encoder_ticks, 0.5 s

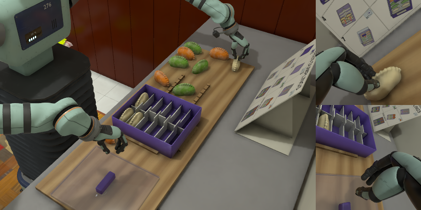R joints 77 70 -78 105 100 -44 11, 517 -181 128, 0 0 -100, 62 78 0, 15, tips 13 26 105, 18 53 106, 3 53 105. L joints 70 69 -85 50 113 -36 14, 621 535 68, 0 0 -100, -98 -18 0, 4, tips 13 -30 104, 18 -46 105, 4 -49 105. Torso joints 244. Base. Camera 928 -603 842, -38 62 -68, 85 53 1
2925,2850,1156,3241,3188,1542,2175,15,13,26,105,18,53,106,3,53,105,2841,2838,1077,2619,3331,1642,2207,4,13,-30,104,18,-46,105,4,-49,105,244,0,0,2048

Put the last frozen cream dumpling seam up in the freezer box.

2925,2850,1156,3241,3188,1542,2175,15,13,26,104,18,53,106,3,52,105,2843,2844,1074,2629,3325,1643,2215,0,13,-35,103,17,-46,105,4,-46,105,244,0,0,2048
